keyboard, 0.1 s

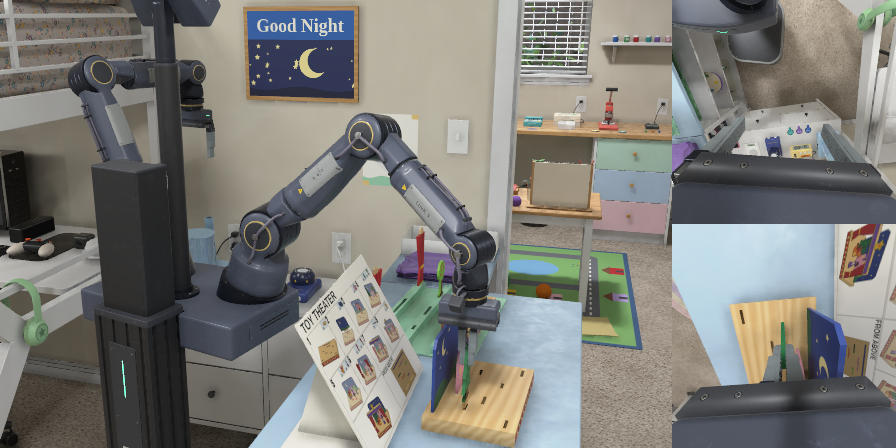R 254 650 1342, 0 100 0, -93 0 36, 5. L -408 378 2126, 0 100 0, -86 0 52, 110. Base. Camera 789, 0 27 96, 100 0 0

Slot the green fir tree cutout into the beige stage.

R> f2 x5
